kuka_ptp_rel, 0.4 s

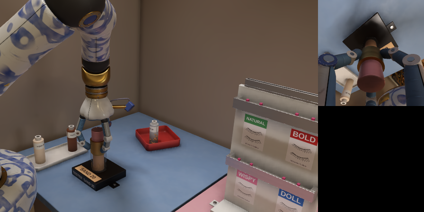R joints 79 49 77 130 -61 57 -148, 387 -101 103, 0 0 -100, -99 -10 0, 38, tips 0 -27 146, 24 13 146, -23 14 146. Torso joints 561. Base. Camera -291 -610 543, 85 40 -35, 44 -90 4

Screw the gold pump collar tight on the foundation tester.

PTP_REL {A1 -3.61, A2 -8.62, A3 -7.00, A4 0.15, A5 7.37, A6 -7.62, A7 41.13}
GRIP(23.2)
SET_thumb({thumb_x 0.0, thumb_y 1.0, thumb_z -0.3})
SET_index({index_x -2.0, index_y -0.2, index_z -1.1})
SET_middle({middle_x 1.7, middle_y -1.7, middle_z -1.9})
